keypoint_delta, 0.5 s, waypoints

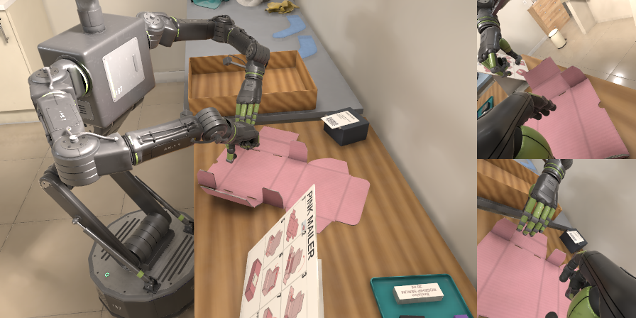R -13 684 886, 10 99 13, 59 -17 79, 28, tips 16 17 107, 16 77 108, 6 43 74, -10 40 66, -21 39 60. L -3 730 1123, -4 99 -11, 27 11 95, 96, tips 15 12 123, 21 -106 124, 4 -106 125, -13 -107 122, -29 -105 102. Base. Camera 1639, -2 62 78, 100 3 0

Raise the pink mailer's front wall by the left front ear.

R500500500503500503498501496t500500500i500500500m500500499r500500500l500500500 L481497531501503491490495496t500500500i500500500m500500500r500500500l500500500 B500500500
